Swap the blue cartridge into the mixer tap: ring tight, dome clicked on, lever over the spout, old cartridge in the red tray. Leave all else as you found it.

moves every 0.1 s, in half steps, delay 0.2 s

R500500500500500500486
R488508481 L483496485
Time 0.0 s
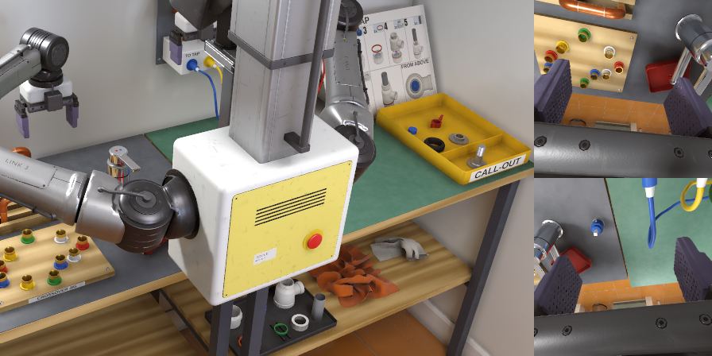C533 R483720698500600500583500556094e564687696 L411734625500600500583500556094e380700551

R469520456 L458488460
R453530430 L435482439
R443536415 L421480429
R440538410e432496487 L426480433
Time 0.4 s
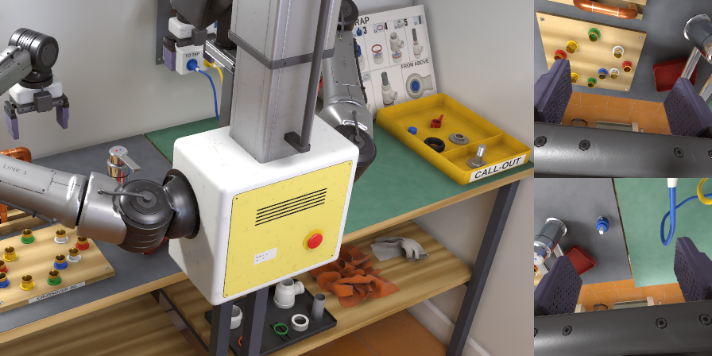C533 R477723689500600500583500556085e558687695 L403731618500600500583500556094e379702542

R440540410e427496483 L441484445500500500500
R440538410e423500480 L461490465
R440538410e420504475
R440538410500502500500e418504469 L497500499
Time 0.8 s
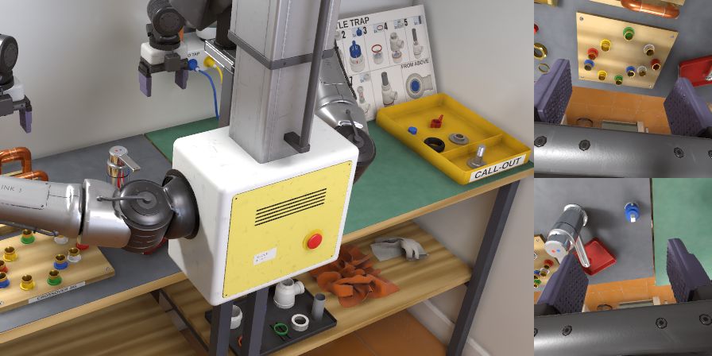C533 R463732669500600500583500556080e542687692 L390728606500600500583499556094e379706528

R440540410e416508466
R446534420e426508467
R456528435e443508470
R472518461
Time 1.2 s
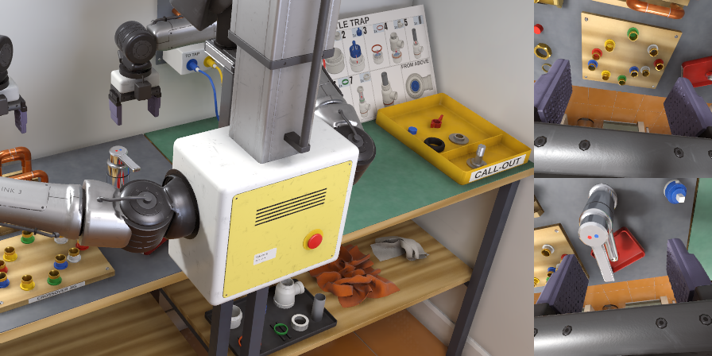C533 R450740650501600500583499556080e524688685 L390728606500600500583500556094e379706528

hold
R499500498
hold
R500500500500500500484
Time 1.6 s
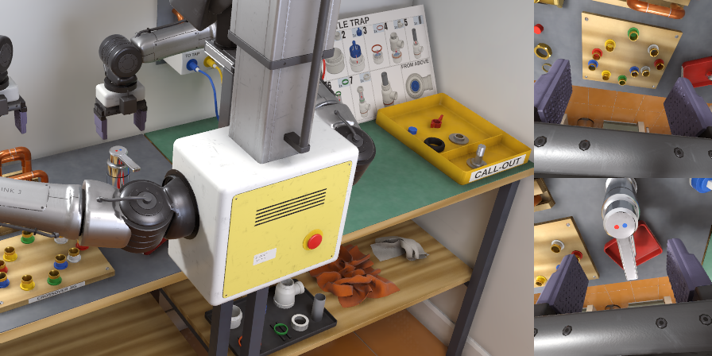C533 R447743645500600500583499555080e519689682 L390728606500600500583500556094e379706528

R498518504
R492546510500498500500
R492566510
R496570505
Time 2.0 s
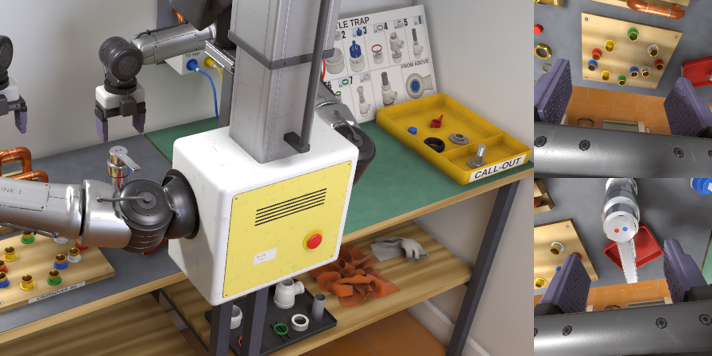C533 R446748646501600500583499556066e518692683 L390728606500600500583500556094e379706528

R498562501
R498546501e495518503
R500526500
hold
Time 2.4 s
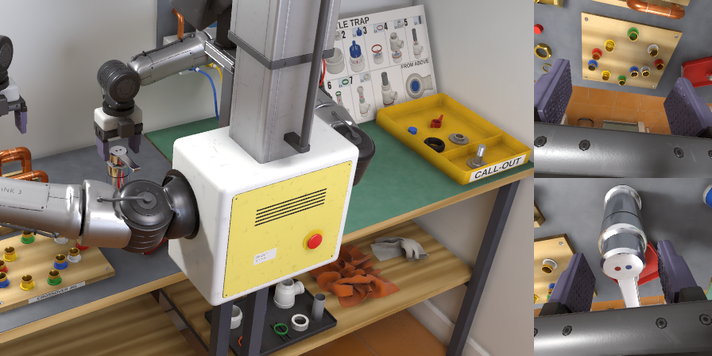C533 R445761646501600500583499556064e516699684 L390728606500600500583500556094e379706528

hold
R501500502500500500466
hold
R500500500
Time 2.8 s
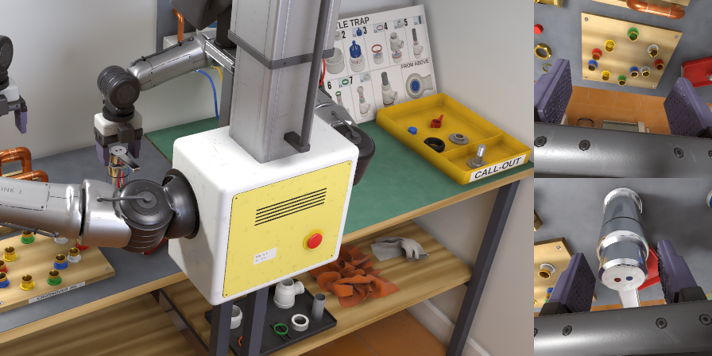C533 R445762646500600500583500556064e516699684 L390728606500600500583500556094e379706528

hold
hold
hold
hold
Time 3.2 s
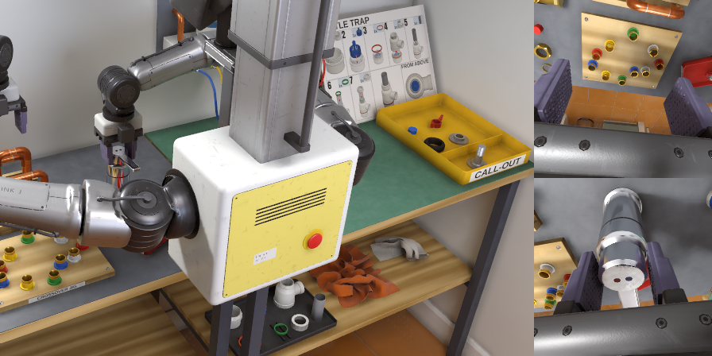C533 R445762646500600500583500556042e516699684 L390728606500600500583500556094e379706528

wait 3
R500488500
R500474500
R506464501502500503500
R517460504506500506500
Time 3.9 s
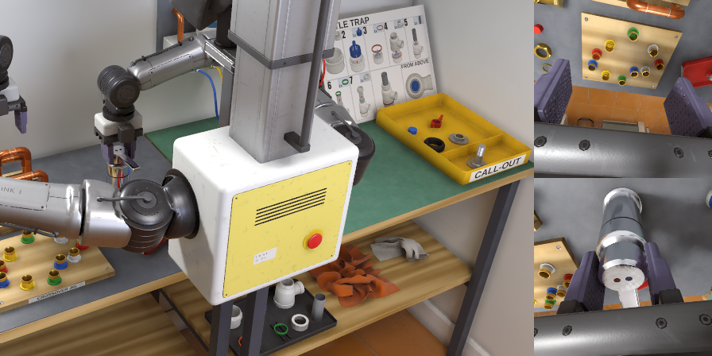C533 R446760646500600500583499556041e516698684 L390728606500600500583500556094e379706528

R546478506509500506500
R575506506512500507500
R594528506512500507500e566484529
R603542505512500507500e569488530
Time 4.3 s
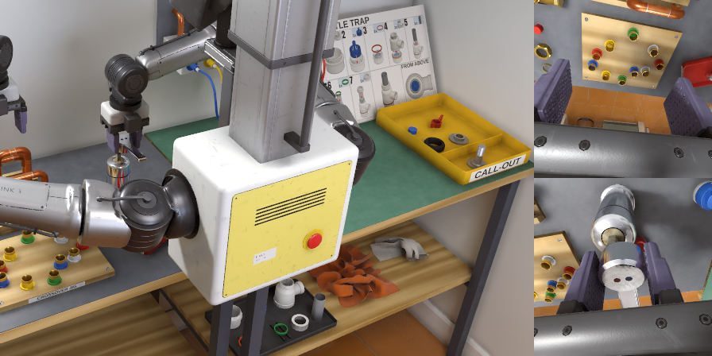C533 R453755647496600506583500556041e525693687 L389728606500600500583500556094e379706528

R600552507512500507500
R588562508512500507500
R567574505512500507500
R547582503512502507500
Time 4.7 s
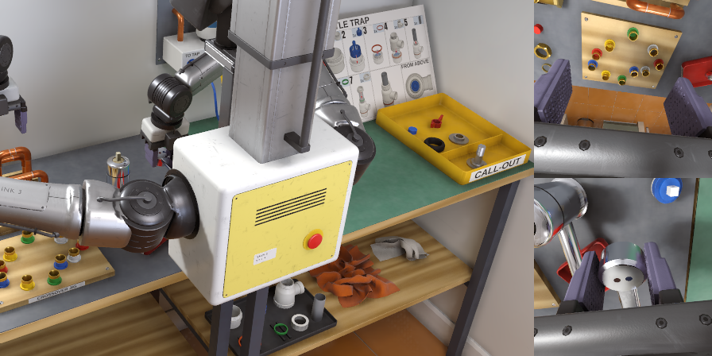C533 R474765648490598515583500556041e538693693 L390728606500600500583500556094e379706528

R525584503510502508500
R511582502509500506500
R503566501507498503500e478544502
R500544500504500502523e483528499
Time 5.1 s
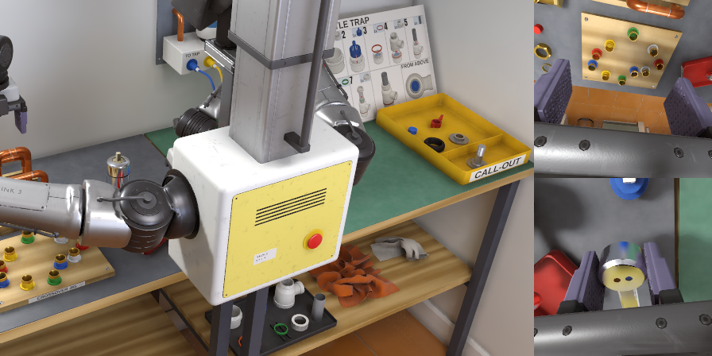C533 R483783649484596523583500556041e536705696 L390728606500600500583500556094e379706528

R500522500
hold
hold
hold
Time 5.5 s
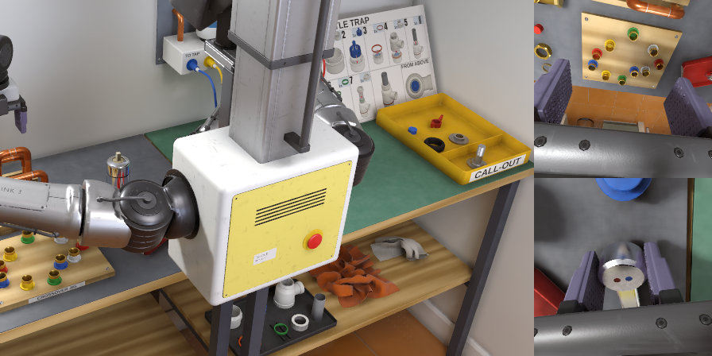C533 R484792649483595526583500556043e534709696 L390728606500600500583500556094e379706528

hold
hold
hold
hold
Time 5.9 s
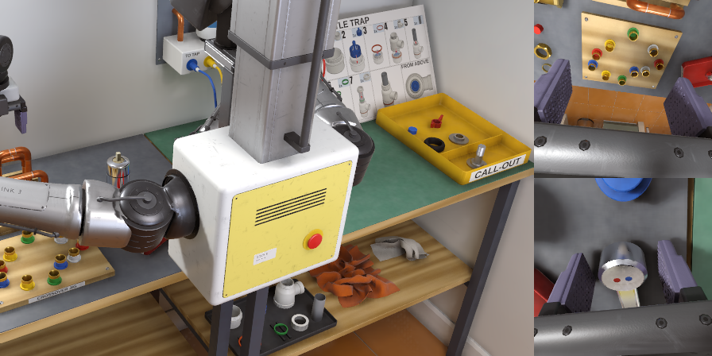C533 R484791649483595525583500556064e534709696 L390728606500600500583500556094e379706528

R500466500496500498500
R499432498494500494500
R493414500492500495500
R483410499491500494500e521434489
R460412497491500494500e503440482
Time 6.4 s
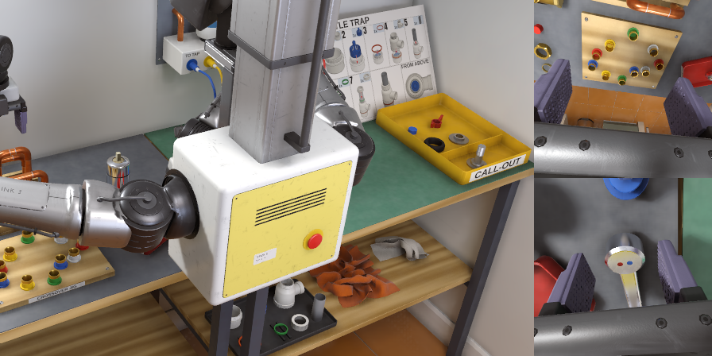C533 R483779649485597522583500556064e538700696 L390728606500600500583500556094e379706528

R437418495491500494510e482456479
R416428495490500492500e460474475
R400438493488500493500e442486468
R394448494488500493500e433496467
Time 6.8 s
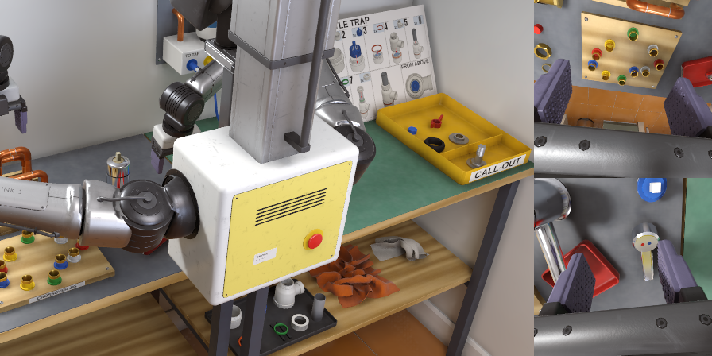C533 R470761648491598515583499556064e535690691 L390728606500600500583500556094e379706528

R399460494488500493500e432504465
R419490495490500495500
R445524495491500494500
R472558497492500495500
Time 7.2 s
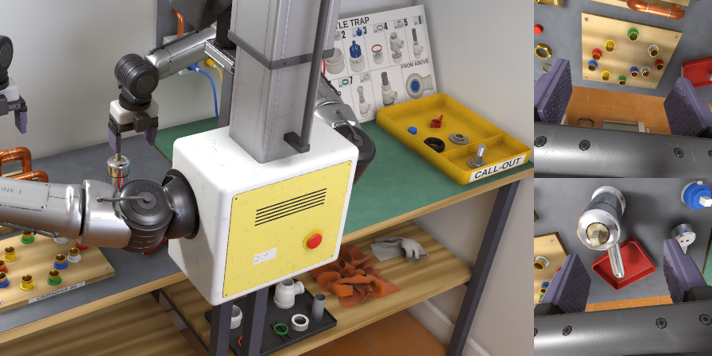C533 R449753647496600506583500556074e521691684 L389728606500600500583500556094e380706528

R492578498493500497500
R500570500496500498500
R503550501499500498466
R501526502499500498500
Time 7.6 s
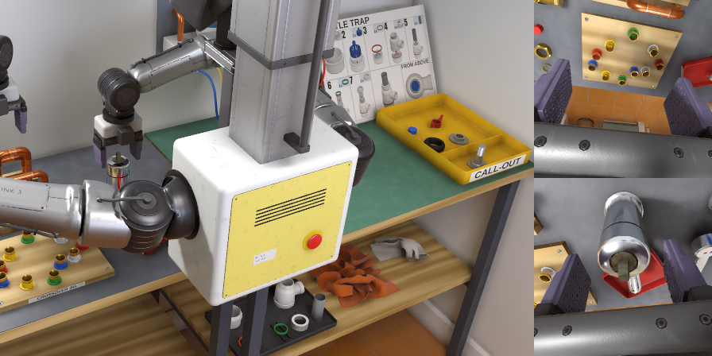C533 R445767646500600501583500556074e515702684 L390728606500600500583500556094e379706529

hold
hold
hold
hold
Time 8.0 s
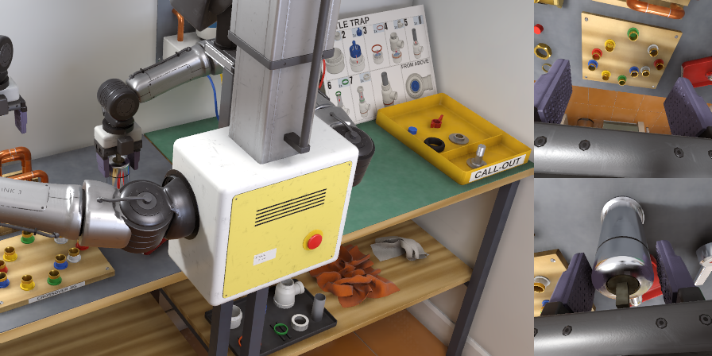C533 R445770647501600500583500556053e515704684 L390728606500600500583500556094e379706528

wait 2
R500492500
R500484500
R500472500
R500464500e505474497
R500454500e507468496
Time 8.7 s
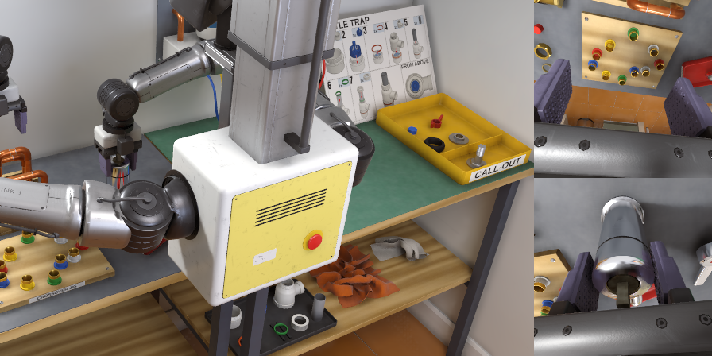C533 R445768647500600500583500556052e515702684 L390728606500600500583500556094e380706528

R501442502
R505446511
R512464523
R524490549
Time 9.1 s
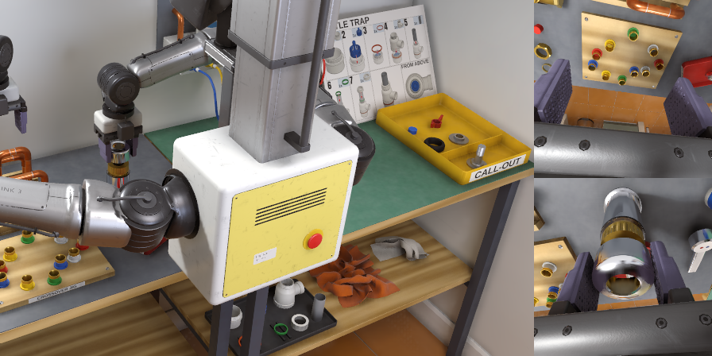C533 R446757647500600500583500556052e517696684 L390728606500600500583500556094e379706528

R535516573
R540538581e557520537
R540552577
R532566565
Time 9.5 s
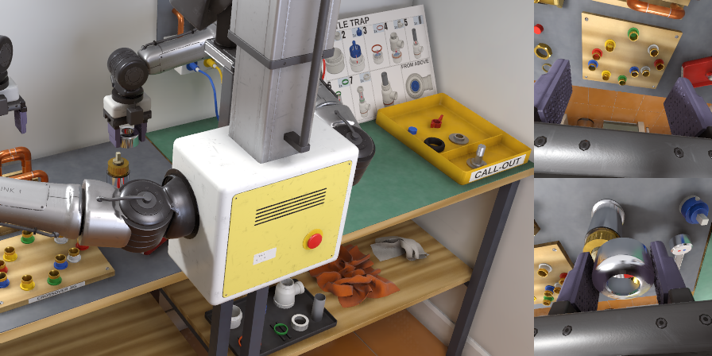C533 R452757659500600500583500556052e528698690 L390728606500600500583500556094e379706528

R525578550
R516582532
R510584520e504542509
R504582509e496542505
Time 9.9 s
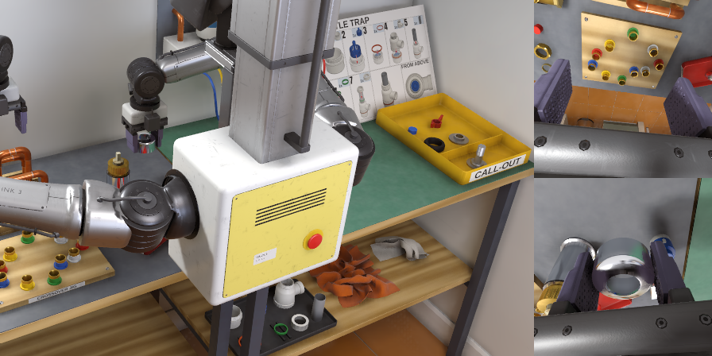C533 R458772672501600500583499556052e534708696 L390728606500600500583500556094e379706528

R500576504e488540500
R500560500
R500540500501500502522
R501518502
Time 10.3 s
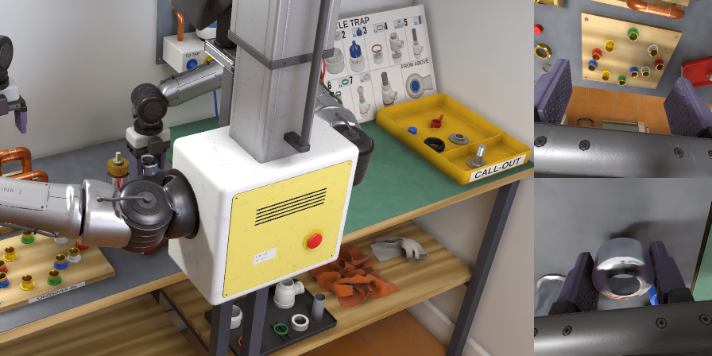C533 R459790674501600500583499556052e532716696 L390728606500600500583500556094e379706528

R500504500
hold
hold
hold
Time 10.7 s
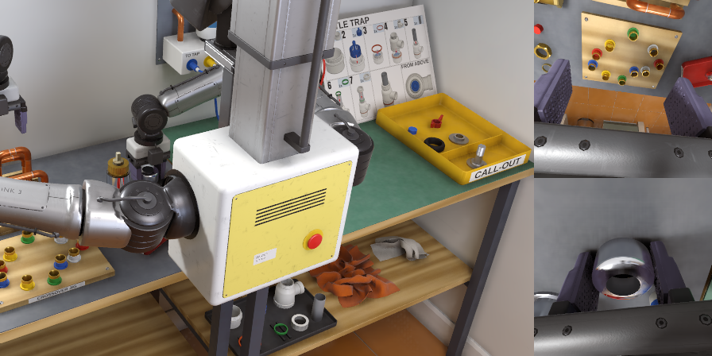C533 R459793674500600501583500556059e532718696 L390728606500600500583500556094e379706528

hold
hold
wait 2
R500468500
R498434497500504500500
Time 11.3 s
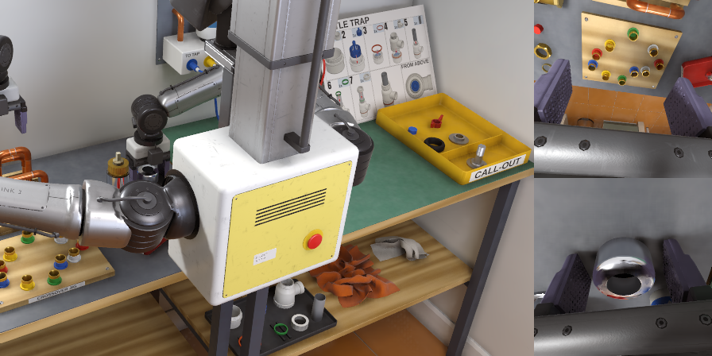C533 R459793674500600501583500556074e532718696 L390728606500600500583500556094e379706528

R492418484500524500500
R483418466499546498494e483446485
R472420445499572498500e467438474
R465420430500592500500
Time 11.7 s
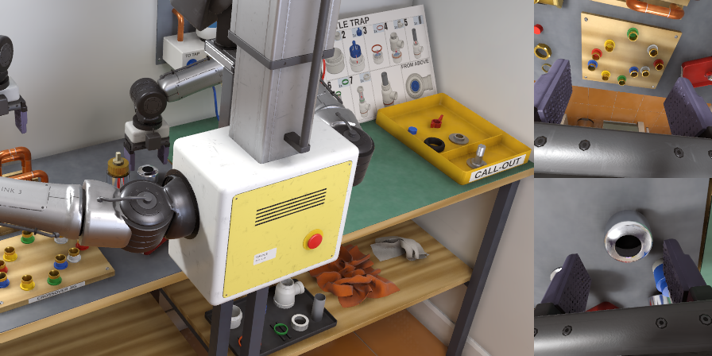C533 R457777670500600500592500540074e532708695 L390728606500600500583500556094e379706528

R462422422500602500500
R462430422500604500500e454440454
R467452433500592500500e458450456
R475480447500572500500e467472467
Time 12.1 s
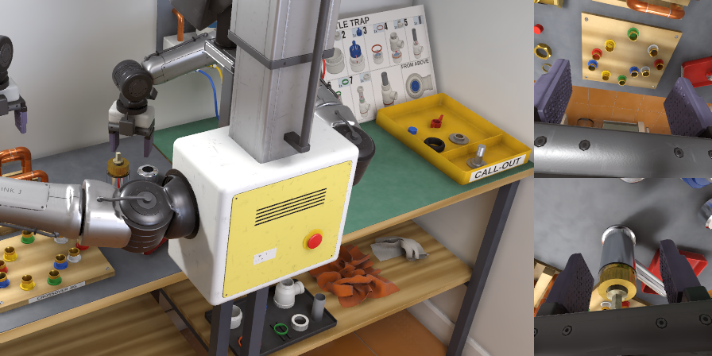C533 R449760654501600500594499467068e521695686 L390728606500600500583500556094e379706528

R487522468498542501500e475500483
R494552487498518501500
R499556498
R500544500500500500467
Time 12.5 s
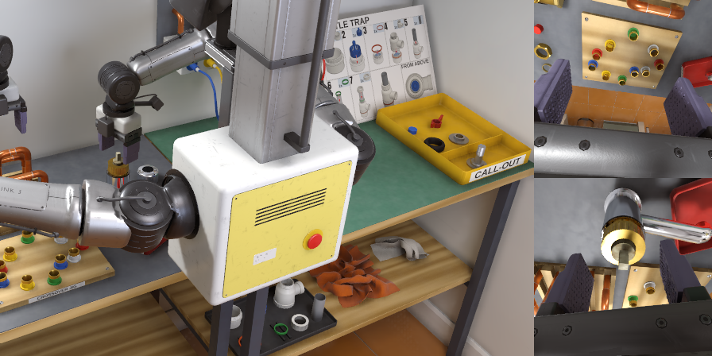C533 R445763646500600500577499436068e515693681 L390728606500600500583500556094e379706528

R500524500
hold
hold
hold
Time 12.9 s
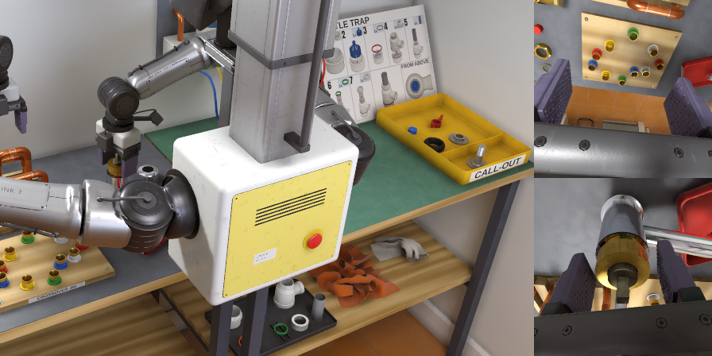C533 R445769646500600500577499436053e514697682 L390728606500600500583500556094e379706528

hold
hold
hold
R501500502500484500500
R501500502500466500500
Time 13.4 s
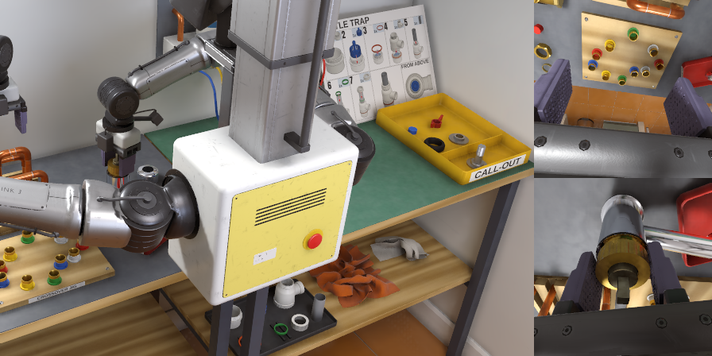C533 R445769646500600500577499436047e514697682 L390728606500600500583500556094e379706528

R501500502500444500500
R501500502500424500500e500512504
R501500502500406500500
R501500502500392500500
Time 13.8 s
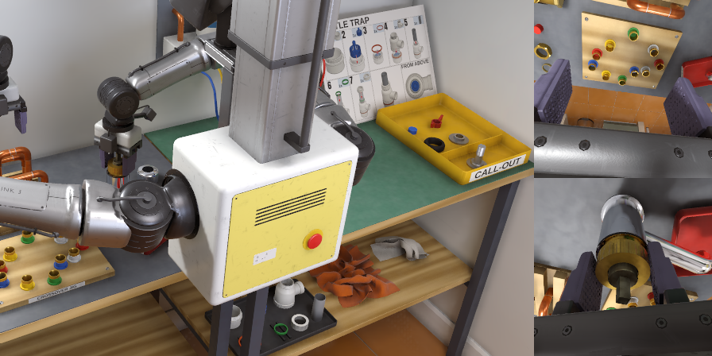C533 R445769646501600500596499471047e514699683 L390728606500600500583500556094e379706528

R501500502500386500500e503520508
R499500503500384500500
R498500501500384500500e500516504
R498500501500386500500
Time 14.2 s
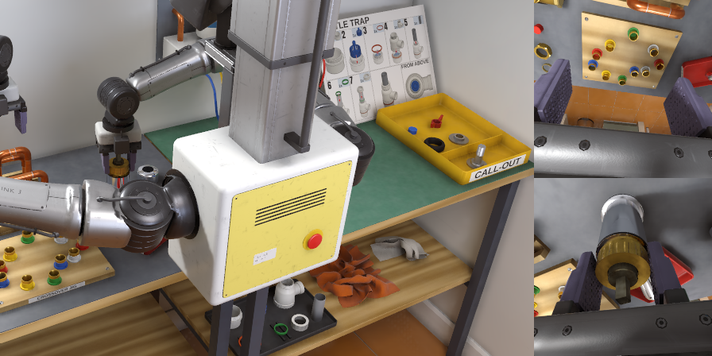C533 R445769646501600500585499553047e515704685 L390728606500600500583500556094e379706528

R498500501500386500500
R498500501500384500500e503514505
R498500501500384500500
R498500501500384500500e503514505
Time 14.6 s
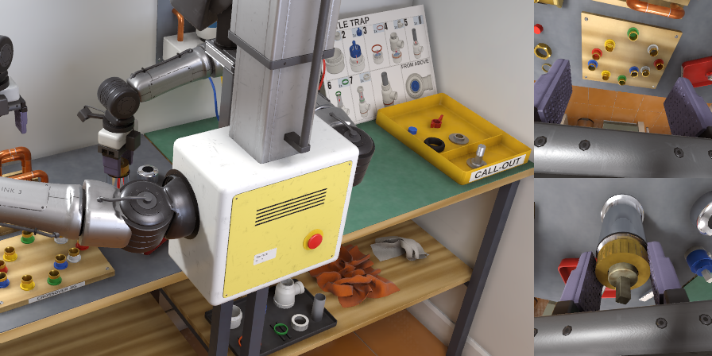C533 R445769646500600501513499599047e515707686 L390728606500600500583500556094e379706528

R498500501500384500500
R498500501500384500500e502510503
R500500500500384500500
R500500500500386500500
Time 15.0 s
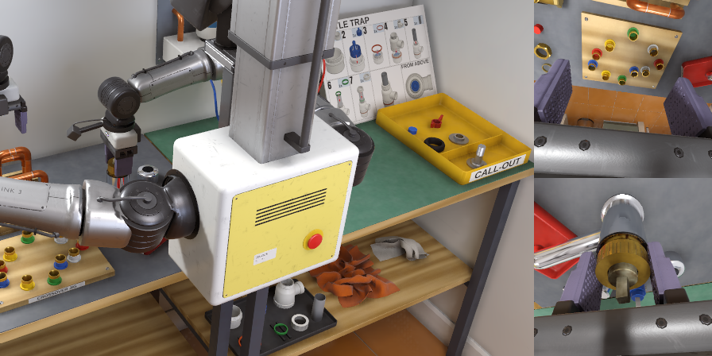C533 R445769647500600500432499573047e516710687 L390728606500600500583500556094e379706528

R500500500500386500500e501508502
R500500500500384500500
R500500500500384500500
R500500500500384500500e497508499
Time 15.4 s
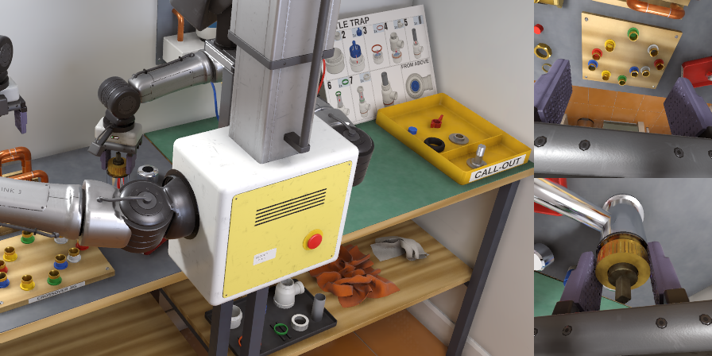C533 R445769647499600500400499494047e516713687 L390728606500600500583500556094e379706528

R500500500500384500500
R500500500500384500500
R500500500500386500500e501508502
R500500500500384500500
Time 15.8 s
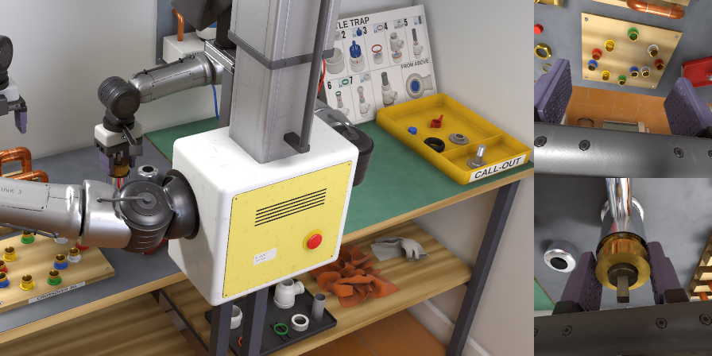C533 R445769646500600500441499419047e516715687 L390728606500600500583500556094e379706528

R500500500500384500500 L500500500
R500500500500392500510e500502500
R500500500500434500500
R501500502500478500500
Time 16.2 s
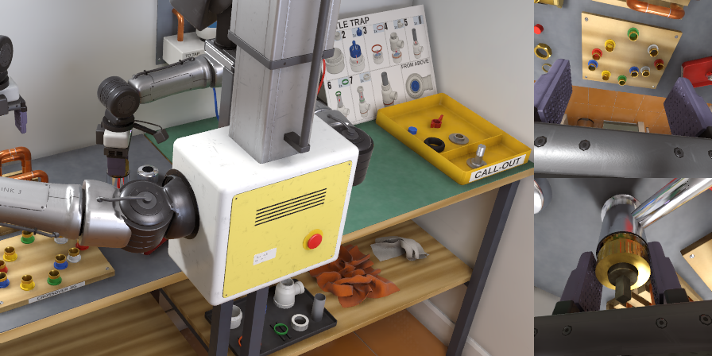C533 R445769646500600499522499403047e516716688 L390728606500600500583500556094e379706528

hold
hold
hold
R499500498500548500500
R500500500500598500500
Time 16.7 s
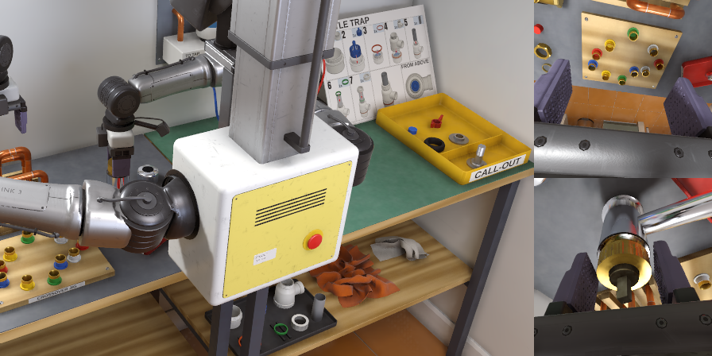C533 R445769647500600499532499405057e516716688 L390728606500600500583500556094e379706528

R500500500500614500500e499490498
R500500500500616500500
R500500500502616499500
R500500500500616500500e499490498
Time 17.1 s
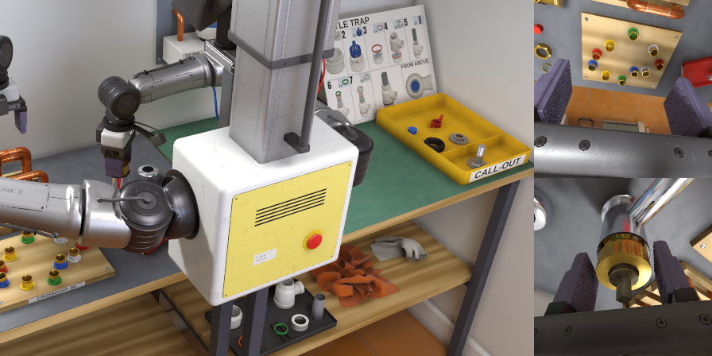C533 R445769647500600499464499407057e516715687 L390728606500600500583500556094e379706528

R500500500500616500500
R500500500500616500500
R500500500500616500500e498486497
R500500500500616500500
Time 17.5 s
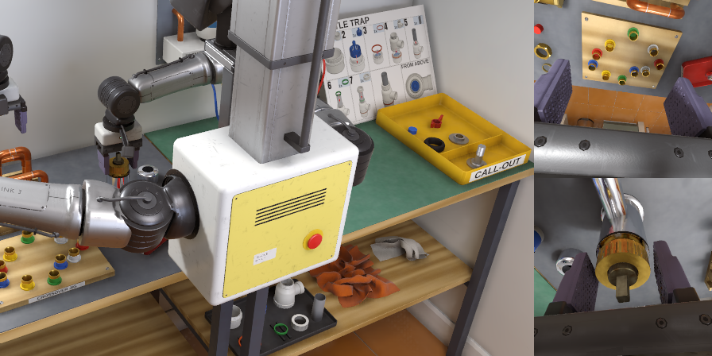C533 R445769647500600500405500469057e516714687 L390728606500600500583500556094e379706528

R500500500500616500500
R500500500500616500500e498488497
R500500500500616500500
R500498500500616500500e497484495
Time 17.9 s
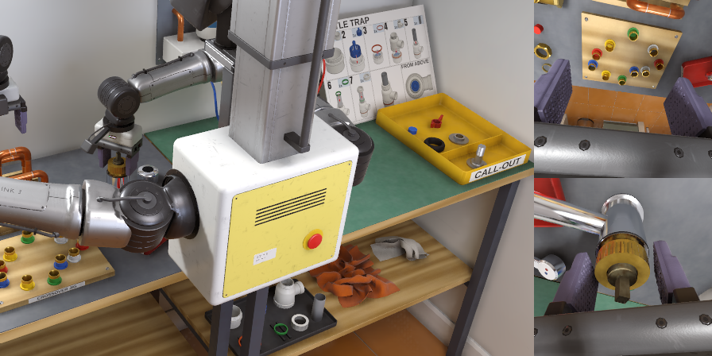C533 R445769647500600500416500554057e516711687 L390728606500600500583500556094e379706528

R500500500500616500500
R500500500500614500500
R500500500500616500500e500482496
R500500500500616500500
